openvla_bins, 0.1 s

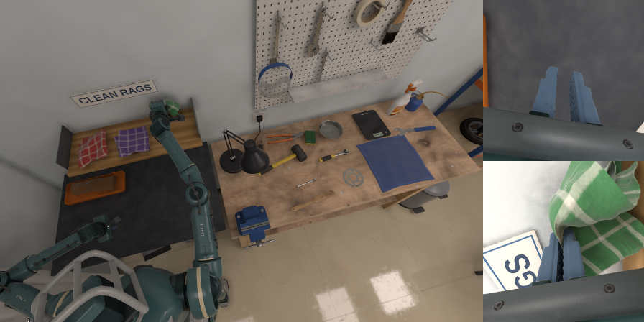R -366 -261 1032, -22 -64 74, 12 73 67, 3. L -635 317 1120, -7 12 99, 28 96 -10, 16. Base. Camera 1218, -4 -47 -88

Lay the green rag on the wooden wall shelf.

128 129 129 128 128 128 1 128 128 128 128 128 128 36 128 128 128
